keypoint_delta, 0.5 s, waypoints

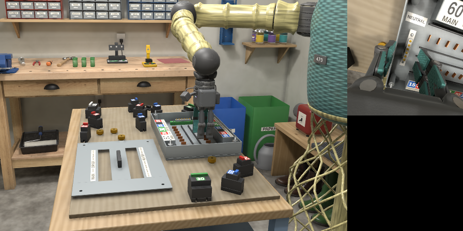R 104 427 1166, -1 100 -1, -20 0 98, 49. Base. Camera 528, 1 31 95, 100 -2 0

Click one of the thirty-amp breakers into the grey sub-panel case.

R483480327498500506504499498 B500500500
